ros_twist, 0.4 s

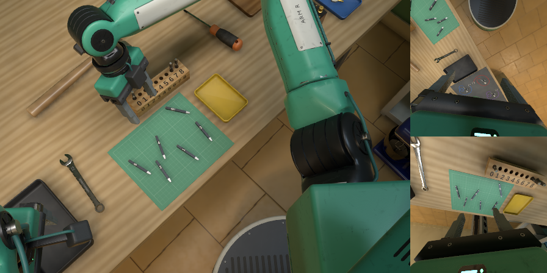R 425 -404 152, -28 24 -93, -45 -89 -9, 67. L 541 -73 311, 0 0 -100, 0 100 0, 110. Camera 313 -14 930, -2 -37 -93, -100 5 1

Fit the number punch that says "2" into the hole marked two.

right_twist: {linear: {x: -0.018, y: 0.086, z: -0.072}, angular: {x: 0.21, y: 0.37, z: -0.54}}
right_gripper: {position: 0.051}
left_twist: {linear: {x: 0.000, y: 0.000, z: 0.000}, angular: {x: 0.00, y: 0.00, z: 0.00}}
left_gripper: {position: 0.110}
